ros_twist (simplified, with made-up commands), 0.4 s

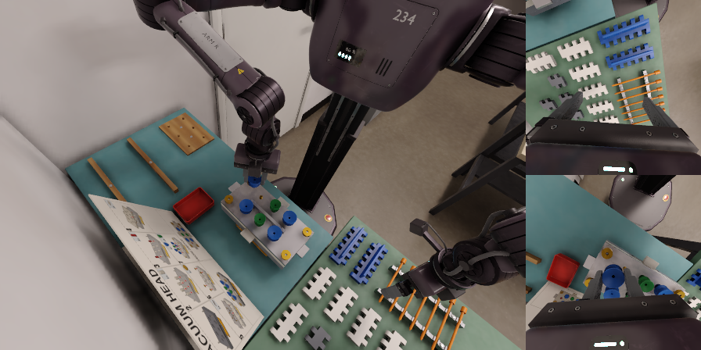R 359 -114 162, 0 0 -100, -40 92 0, 37. L 402 331 182, 0 0 -100, -82 57 0, 110. Base. Camera 690 57 740, -51 -23 -83, -53 84 9

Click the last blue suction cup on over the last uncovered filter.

right_twist: {linear: {x: 0.014, y: 0.075, z: -0.029}, angular: {x: 0.00, y: 0.00, z: 0.02}}
right_gripper: {position: 0.028}
left_twist: {linear: {x: 0.000, y: 0.000, z: 0.000}, angular: {x: 0.00, y: 0.00, z: 0.00}}
left_gripper: {position: 0.110}
cmd_vel: {linear: {x: 0.000, y: 0.000}, angular: {z: 0.000}}
